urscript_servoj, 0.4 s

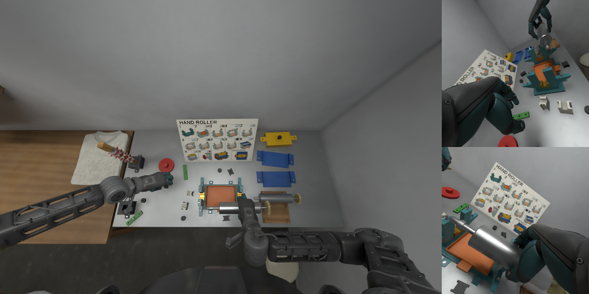R joints 12 45 -90 137 -25 -92 90, 200 -91 999, 0 0 -100, 100 -1 0, 43, tips 15 19 124, 24 77 125, 7 77 125, -10 42 56. L joints 54 85 -105 125 71 -17 -25, 300 268 996, 0 0 -100, -47 88 -1, 35, tips 15 -22 125, 21 -72 126, 4 -71 125, -13 -72 122. Torso joints 585. Base. Head 0 69. Camera 216 0 1723, 36 0 -93, 0 -100 0
servoj([0.2075, 0.7915, -1.5679, 2.3930, -0.4338, -1.6018, 1.5657]) # right
rq_move(142) # right
set_thumb([0.015, 0.019, 0.124]) # right
set_index([0.024, 0.077, 0.125]) # right
set_middle([0.007, 0.077, 0.125]) # right
set_ring([-0.010, 0.042, 0.056]) # right
servoj([0.9420, 1.4826, -1.8243, 2.1783, 1.2410, -0.2918, -0.4289]) # left
rq_move(162) # left
set_thumb([0.015, -0.022, 0.125]) # left
set_index([0.021, -0.072, 0.126]) # left
set_middle([0.004, -0.071, 0.125]) # left
set_ring([-0.013, -0.072, 0.122]) # left
set_torso([0.585])
set_base([0.000, 0.000, 0.0000])
set_head([0.0008, 1.2015])

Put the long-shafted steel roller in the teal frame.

servoj([0.2898, 0.5128, -1.4853, 2.2331, -0.3188, -1.6815, 1.4620]) # right
rq_move(181) # right
set_thumb([0.017, 0.044, 0.117]) # right
set_index([0.023, 0.062, 0.123]) # right
set_middle([0.006, 0.066, 0.122]) # right
servoj([0.9414, 1.4813, -1.8246, 2.1784, 1.2398, -0.2905, -0.4271]) # left
rq_move(161) # left
set_thumb([0.016, -0.022, 0.125]) # left
set_base([0.000, 0.000, -0.0004])
